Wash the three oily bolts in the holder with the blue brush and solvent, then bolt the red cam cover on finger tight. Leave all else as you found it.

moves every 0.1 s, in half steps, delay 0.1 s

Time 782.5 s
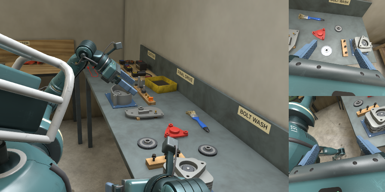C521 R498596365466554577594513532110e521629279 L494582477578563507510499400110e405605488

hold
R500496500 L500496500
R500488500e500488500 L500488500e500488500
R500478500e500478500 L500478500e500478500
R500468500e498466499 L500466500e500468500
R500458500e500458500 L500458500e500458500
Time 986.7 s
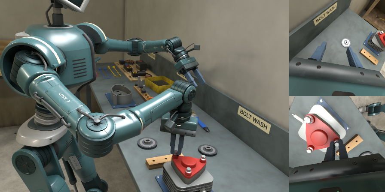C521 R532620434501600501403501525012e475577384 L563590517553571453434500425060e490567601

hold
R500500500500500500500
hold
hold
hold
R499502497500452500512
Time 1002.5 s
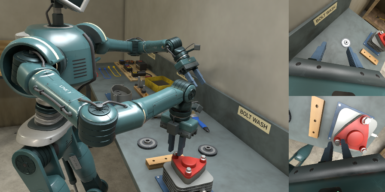C521 R531620434500600500585500447024e476568382 L564590517553571453434500425060e490567601

R500500500501378498500
R500500500501378498500
R500500500501378498500
R500500500502380501500
R500500500502378501500
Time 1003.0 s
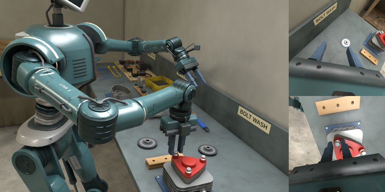C521 R531620434500600500586500551024e476566381 L564590517553571453434500425060e490567601

R502498501503378499500
R500500500501380498500
R500500500501388498500
R500500500501428498500
R500500500500472500500
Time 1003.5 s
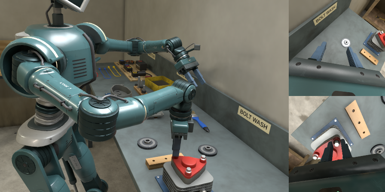C521 R531620434500600500505500600024e477565381 L564590517553571453434500425060e490567601

hold
hold
R500500500500500500476
hold
hold
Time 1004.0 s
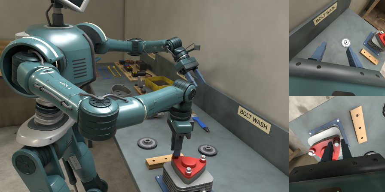C521 R531620434500600500483500599024e477565381 L564590517553571453434500425060e490567601

hold
R501500503500508500500
R501500503500550500500
R501500503500594500500e500500500
R501500503500616500500
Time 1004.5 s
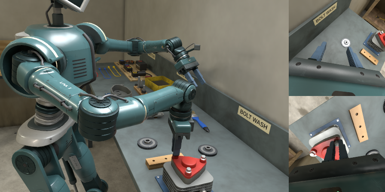C521 R531620434500600499497501600012e477565381 L563590517553571453434501425060e490567601

R499500502499620502500
R500500500499620502500
R500500500499622502500
R500500500497622501500
R498500499497622501500
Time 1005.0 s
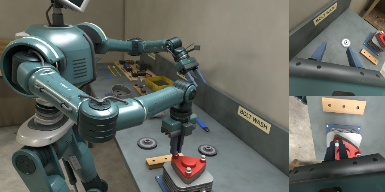C521 R531620434500600500586500551012e476566381 L564590517553571453434500425060e490567601

R498500499497620501500
R498500499499620502500
R498500499498622503500
R496500500498622503500
R496500500498620503500
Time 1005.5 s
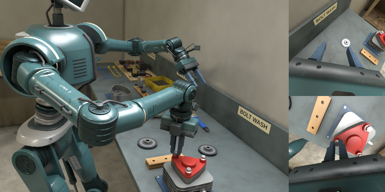C521 R532620434500600500585500447012e476568382 L564590517553571453434500425060e490567601

R496500500499620502500
R496500500499620502500
R494500501498616503500
R494500501498590503500
R494500501498560503500
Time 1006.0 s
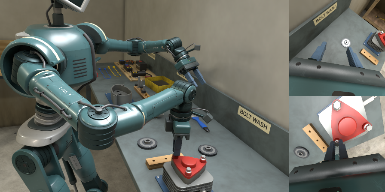C521 R532620434501600500495500400012e476571382 L564590517553571453434500425060e490567601

R494500501499544502500
R494500501499540502500
R494500501499538502500
R493500503501544503500
R493500503501572503500
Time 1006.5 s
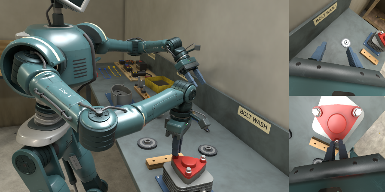C521 R532620434500600500451500413012e476572382 L564590517553571453434500425060e490567601

R495500504499596502500
R495500504499584502500
R495500504501558503500
R495500504501542503500
R495500504501538503500
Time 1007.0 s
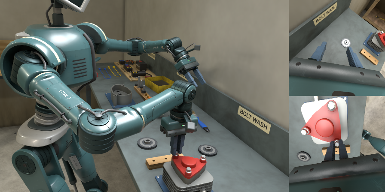C521 R532620434500600500408500461012e475574383 L564590517553571453434500425060e490567601

R495500504499538502500
R495500504499544502500
R495500504499572502500
R495502504501594503500
R498500503502568501500
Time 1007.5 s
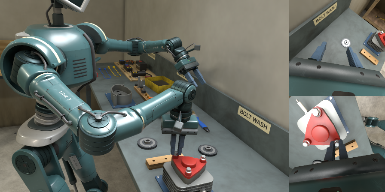C521 R532620434500600499400500505012e475576383 L564590517553571453434500425060e490567601

hold
R498500503
hold
R498500503500492500512
R498500503502452501500
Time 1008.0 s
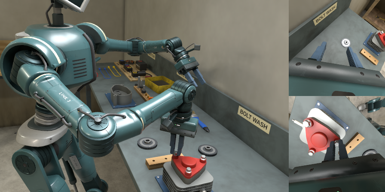C521 R531620434500600500406500534012e475577384 L564590517553571453434500425060e490567601

R498500503502406501500
R500500500503384499500
R500500500503378499500
R500500500501380498500
R500500500501380498500
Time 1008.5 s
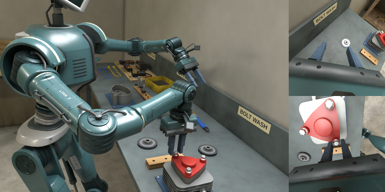C521 R531620434499600500409500460024e476574383 L564590517553571453434500425060e490567601

R500500500503378499500
R501500498503378499500
R501500498501380498500
R500500500501380498500
R500498500503378499500
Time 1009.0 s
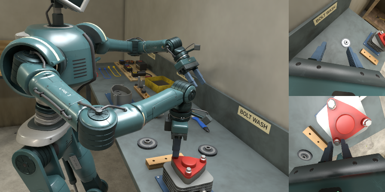C521 R531620434500600500504500400024e476571382 L564590517553571453434500425060e490567601

R500500500502378501500
R500500500501380498500
R499500502501378498500
R500500500503378499500
R500500500503378499500
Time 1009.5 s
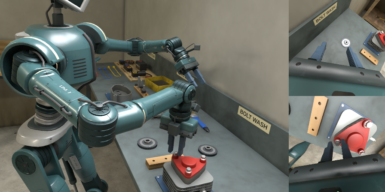C521 R531620434500600500585500448024e476569382 L564590517553571453434500425060e490567601

R500500500503378499500
R500498500501380498500
R502500501501378498500
R500500500502378501500
R500500500502380501500
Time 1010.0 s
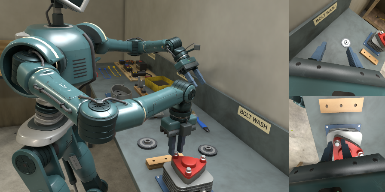C521 R531620434500600500579500561024e476567381 L564590517553571453434500425060e490567601

R500500500503380499500e503486499
R500500500501378498500
R500500500501388498500
R500500500501428498500
R500500500500472500500
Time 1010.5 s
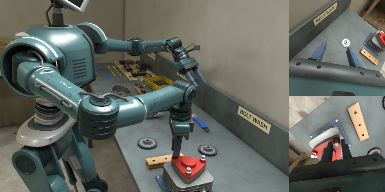C521 R531620434500600500495500600024e477564381 L564590517553571453434500425060e490567601

hold
hold
R500500500500500500476
hold
hold
hold
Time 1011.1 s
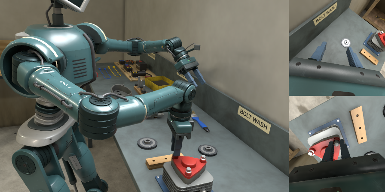C521 R531620434500600500483500598019e477564381 L564590517553571453434500425060e490567601

hold
hold
R499500502502508501500
R499500502500548500500
R499500502500592500500
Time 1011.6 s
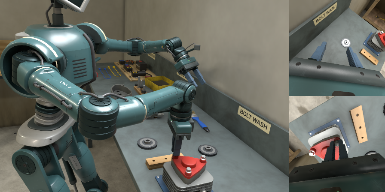C521 R531620434500600500488500599012e477564381 L564590517553571453434500425060e490567601

R499500502499616502500
R499500502499622502500
R499500502499622502500
R499500502499616502500
R500500500499588502500
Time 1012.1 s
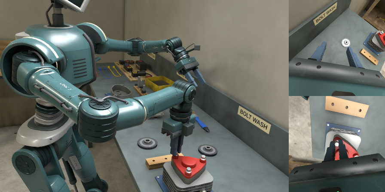C521 R531620434500600500573500569012e476566381 L564590517553571453434500425060e490567601

R498500499499558502500
R498500499499544502500
R498500499497542501500
R498500499497540501500
R497500501499544502500
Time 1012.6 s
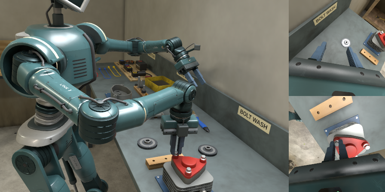C521 R531620434500600500598500517012e476567381 L564590517553571453434500425060e490567601

R497500501499572502500
R497500501499596502500
R497500501499586502500
R496500500499560502500
R496500500499542502500
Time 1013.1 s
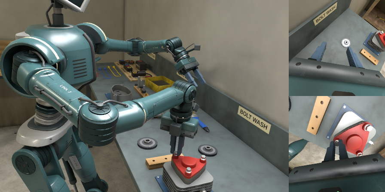C521 R532620434500600500587500451012e476568381 L564590517553571453434500425060e490567601

R496500500499540502500
R496500500499540502500
R496500500499544502500
R496500500499572502500
R496500500498602503500
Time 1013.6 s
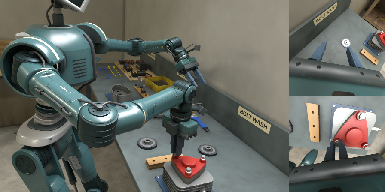C521 R532620434500600500561500421012e476569382 L564590517553571453434500425060e490567601

R496500500498618503500
R494500501498620503500
R494500501499620502500
R494500501499616502500
R494500501499588502500
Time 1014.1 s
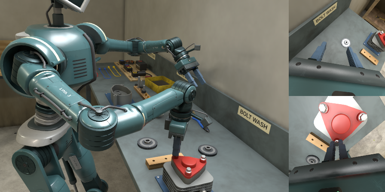C521 R532620434501600500462500407012e476571382 L564590517553571453434500425060e490567601

R494500501498560503500
R496500502499544502500
R496500502501540503500
R496500502501540503500
R500500500500496500500
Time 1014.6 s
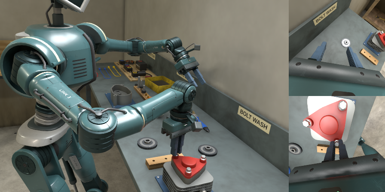C521 R532620434500600500424500435012e476573382 L564590517553571453434500425060e490567601

hold
hold
hold
hold
R500500500500512500500
R500500500500524500500
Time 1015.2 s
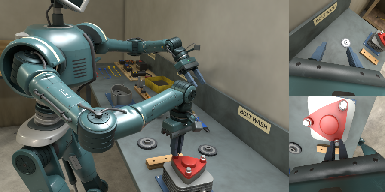C521 R532620434500600500425500434012e476573383 L563590517553571453434500425060e490567601

R500500500500520500500
hold
hold
R500500500500502500516
hold
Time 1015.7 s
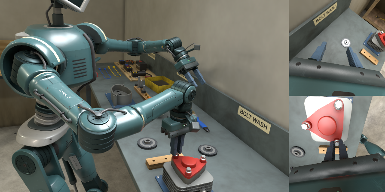C521 R532620434500600500418500443012e476573383 L564590517553571453434500425060e490567601

hold
hold
R500498500
R500488500498498499500
R502478501497494493500
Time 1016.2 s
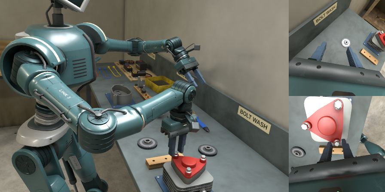C521 R532620434500600500417500444028e476573383 L564590517553571453434500425060e490567601

R503474502493488486500
R504476500489480476500
R506476502481468466500
R508474505475462458500
R509474508469460456500
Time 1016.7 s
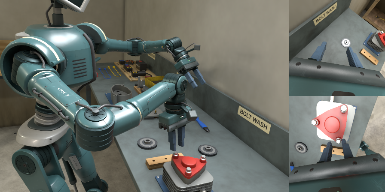C521 R532614434517598493427508432028e474570380 L564590517553571453434500425060e490567601

R508474510466460457500
R506474509464462460500
R503474509465468466500
R503478509473478476500
R502484508482486484500
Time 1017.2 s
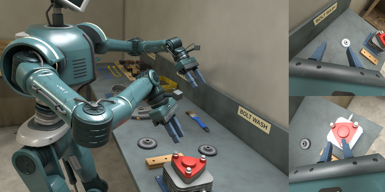C521 R534607436556579478458505409028e474567379 L564590517553571453434500425060e490567601

R500492504491494492500
hold
hold
R500500500500500500500
R498498499500500500540
R494488491500500500540
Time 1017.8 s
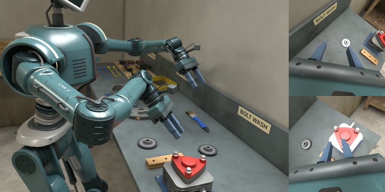C521 R534604438564573475464500407028e475566379 L564590517553571453434500425060e490567601

R485472483500500500540
R472454470
R463440462
R459434457
R461436461e459462460
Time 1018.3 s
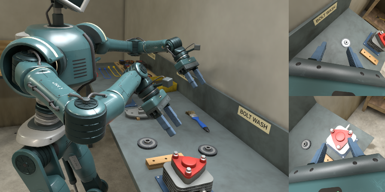C521 R529596432564573475464500407067e470562374 L564590517553571453434500425060e490567601

R470450469
R479466477
R490484489
hold
R500500500
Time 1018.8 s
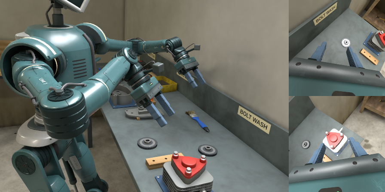C521 R522584425564573475464500407070e462556367 L563590517553571453434500425060e490568601

hold
hold
hold
hold
hold
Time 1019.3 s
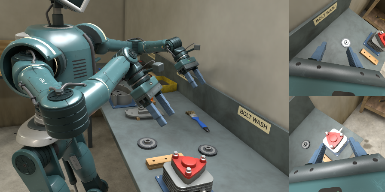C521 R522584425564573475464499407070e462556367 L564590517553571453434500425060e490568601

hold
hold
hold
hold
hold
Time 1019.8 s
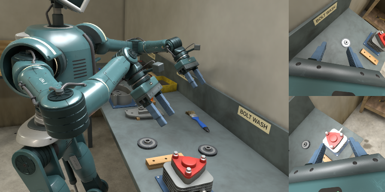C521 R522584425564573475464499407070e462556367 L564590517553571453434500425060e490568601

done
